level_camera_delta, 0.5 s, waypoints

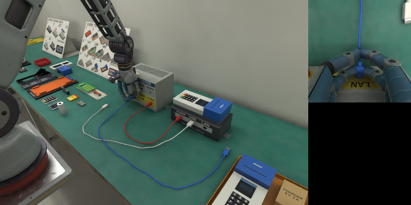R -146 475 777, 0 100 0, -75 0 66, 0, tips 18 -4 146, 18 6 147, -18 13 146, -18 -12 146. Base. Camera 525, -3 55 83, 100 6 0

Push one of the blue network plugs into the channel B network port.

R500500500500500500525t500483501i500514500m500508500r500492500 B500500500
